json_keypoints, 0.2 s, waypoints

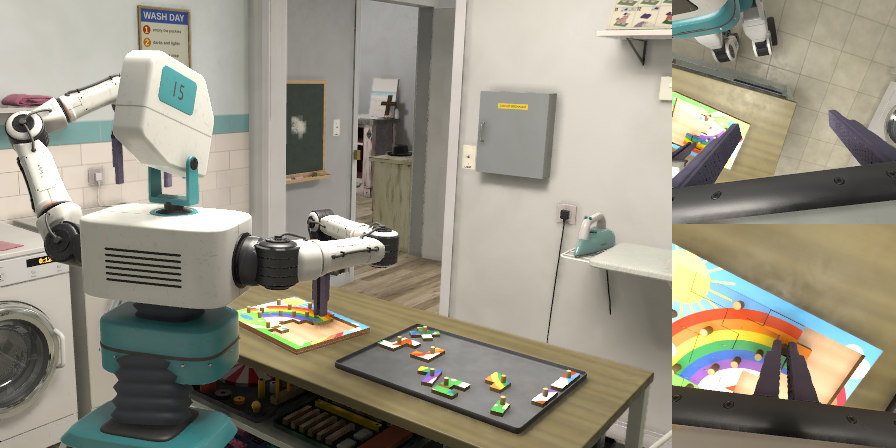R 535 -198 38, 0 0 -100, -28 -96 0, 9. L 356 236 406, 0 0 -100, 0 100 0, 128. Base. Camera -1274 -708 697, 95 25 -21, 26 -97 2
{"right": {"points": [534.3, -197.6, 157.8, 538.7, -183.4, 37.8, 530.5, -211.6, 37.8]}, "left": {"points": [356.1, 235.7, 525.6, 356.0, 309.7, 405.6, 356.1, 161.7, 405.6]}, "base": [0.0, 0.0, 0.000]}

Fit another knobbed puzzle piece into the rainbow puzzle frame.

{"right": {"points": [535.0, -197.0, 150.8, 538.2, -187.2, 30.8, 532.5, -206.7, 30.8]}, "left": {"points": [356.1, 235.8, 525.6, 356.0, 309.8, 405.6, 356.1, 161.8, 405.6]}, "base": [0.1, 0.0, 0.000]}
